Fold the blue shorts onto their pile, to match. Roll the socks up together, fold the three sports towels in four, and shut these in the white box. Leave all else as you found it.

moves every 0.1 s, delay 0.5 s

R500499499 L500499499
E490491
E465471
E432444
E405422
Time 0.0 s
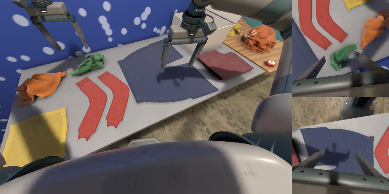C559 R538586346500600500401500487128e620532332 L404578373500600500401500487128e363522300 E492559

E395413
L501499499 E407422
E437447
hold
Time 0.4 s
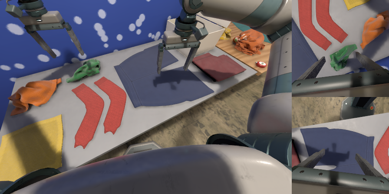C553 R524587348500600500403500475128e608534344 L388580360500600500403500475128e356524282 E486553

hold
hold
hold
hold
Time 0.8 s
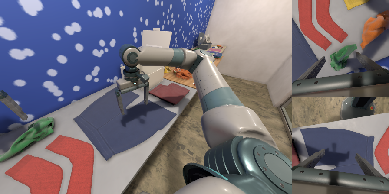C533 R475594345500600500421500438128e553540375 L346587300500600500422500438128e349530216 E461533

hold
hold
E510502
E532505
E562510
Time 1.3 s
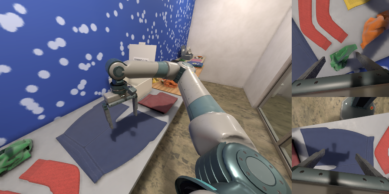C532 R472594344500600500423500436128e549541376 L345587296500600500423500436128e349531211 E460532

E593515
E621519
E642523
E656525
E662526
E658526
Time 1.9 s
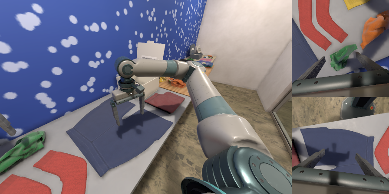C534 R497594348500600500411500454128e579540363 L362586327500600500411500454128e349530244 E472533

E646524
E625520
E598515
E565510
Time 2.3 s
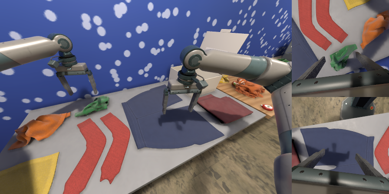C539 R559592332500600500400500507128e637538302 L434585386500600500400500507128e379528321 E504539

hold
hold
hold
hold
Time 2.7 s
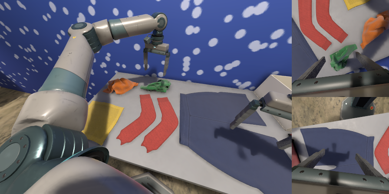C544 R607590280500600500423500563128e653536210 L535583396500600500422500563128e453526375 E539544

hold
hold
hold
E493501
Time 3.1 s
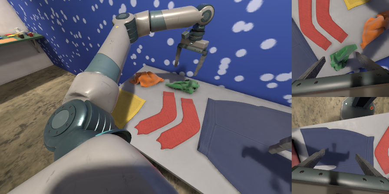C546 R614589262500600500434500575128e648536185 L562582388500600500434500575128e478526381 E549546

E472501
E442503
E409504
E380505
E360506
E351506
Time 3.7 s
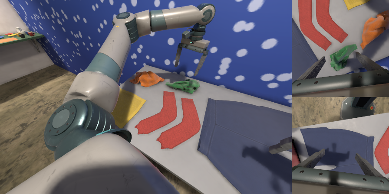C546 R612589268500600500430500571128e650536194 L553582391500600500430500571128e469526380 E545546

E355506
E370505
E395504
E429503
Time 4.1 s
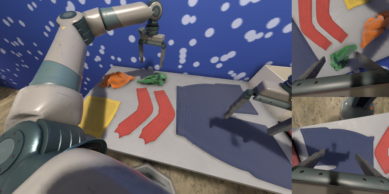C547 R586589312500600500407500536128e652535260 L482582400500600500407500536128e411525354 E521547

hold
hold
hold
hold
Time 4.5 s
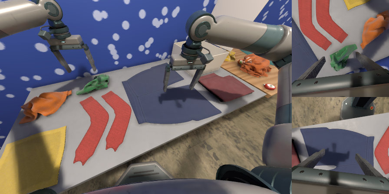C549 R528589346500600500402500479128e612535339 L393581363500600500402500479128e358525286 E488548

hold
hold
hold
B500498501
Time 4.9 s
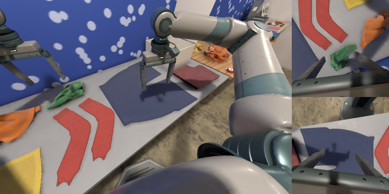C549 R513588349500600500406500466128e597535353 L377581347500600500406500466128e352525266 E480549

B502490505
B504479511
B506468516
B508459520
R503500500 B510450525
B512444529
B513439531
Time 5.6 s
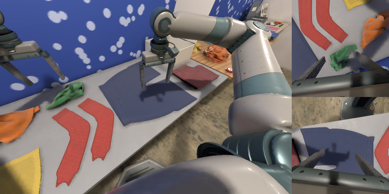C549 R513588349500600500406500466128e598535355 L377581348500600500406500466128e354525267 E480549

B514436533
B514434534
B514435533
B513437532
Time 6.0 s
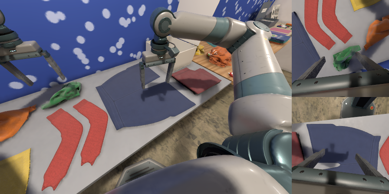C549 R513588350500600500406500466128e598535356 L377581348500600500406500466128e355525267 E480549

B512441530
B511447527
B509455523
B507464519
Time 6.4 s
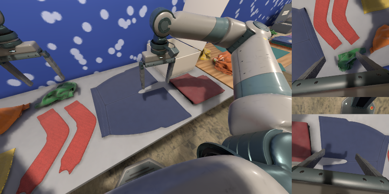C549 R513588349500600500406500466128e598535356 L376581347500600500406500466128e354525266 E480549

B505474514
B503485508
hold
hold
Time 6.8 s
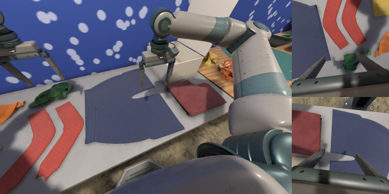C549 R513589349500600500406500466128e597535355 L376581347500600500406500466128e353525266 E480549

hold
hold
hold
hold
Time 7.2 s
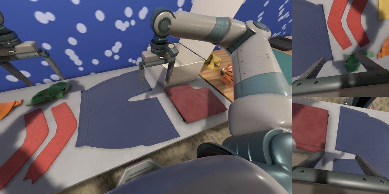C549 R513589349500600500406500466128e596535353 L376581347500600500406500466128e351525266 E480549

hold
hold
R497500508500500500493 L502502501500500500494
R494501518501500500486 L504506504500500500488
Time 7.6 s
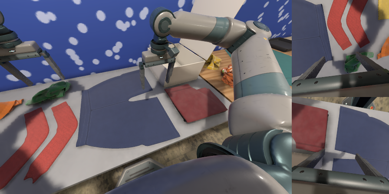C549 R513588349500600500406500466128e597535353 L377581347500600500406500466128e352525266 E480549

R490502527 L506510507
R488502532502500501493 L507511508500500500494
R487503536 L508512509
R486503539502500501494 L509513510501500500494
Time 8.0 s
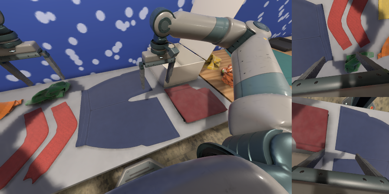C549 R513588349500600500406500466126e596535353 L377581347500600500406500466128e352525267 E480549

R485503541502500501500 L509514511
R484503544503500501493 L509515511500500500494
R484503545503499501500e479503507 L510516512
R484504546503499501493e477502507 L511517512500500500494
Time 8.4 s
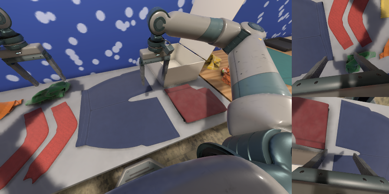C549 R509589361500600501406500466107e592537355 L379585350500600500406500466110e353527270 E480549

R484504545503500501500e475502507 L511518512
R484505544503500501493e474503507 L510518513501500500494
R484506542503500501500e475504506 L511518513
R485506541503500501495 L511518513500500500494
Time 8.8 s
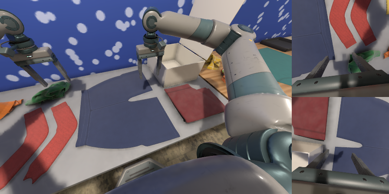C549 R504591375499600502406500466094e586538358 L382590354500600500406500466098e356529274 E480549

R486508540503500501500 L511518513
R486510539503500501495 L511518513500500500494
R486515539 L510518513
R485518539503500501495 L510517512501500500494
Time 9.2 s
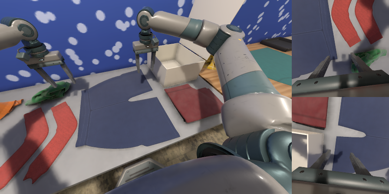C549 R498593391498600504406500465080e577539360 L385597359500600500406500466086e358532279 E480549

R485522540 L510516512e512508516
R485524539503500501495 L510515512501500500494
R486525538 L510514511
R487524536503500501495 L508513510500499500494
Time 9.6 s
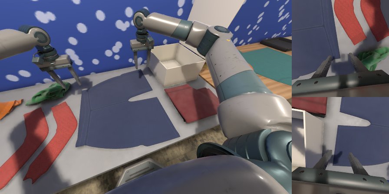C549 R493596406497600506406500465070e568541362 L389604364500600499406500466074e362536284 E480549

R487524533 L508512508
R488522531503500500495 L507511507500500500494
R490518526503500500500 L506509506
R492514521 L505507505
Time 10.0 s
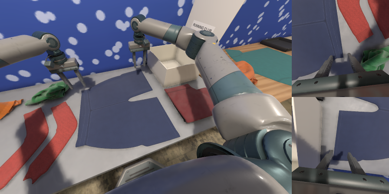C549 R487605420497600508406500465060e556546363 L393610369500600500406500466062e365539288 E480549

R495508512 L503504503
R498503505
hold
hold
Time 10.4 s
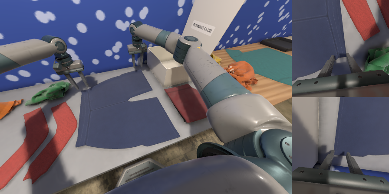C549 R483613432496599510406500465050e541550362 L395615372500600500406500465050e368541292 E480549

hold
hold
hold
R501498496 L501498499
